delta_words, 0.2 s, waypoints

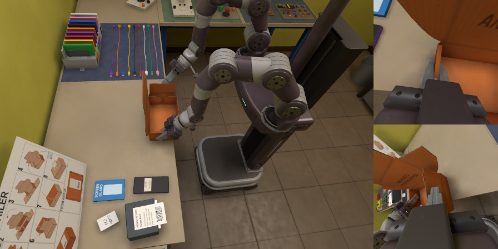R -29 814 788, -64 62 -47, -6 56 82, 0. L -39 913 537, -66 75 -9, -8 4 100, 14. Base. Camera 1709, 8 83 56, 100 -10 0

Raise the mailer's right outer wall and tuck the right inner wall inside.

R right 1 down 1 away 1 tipaway 0 L down 1 tipnear 1 close 14 B500500500
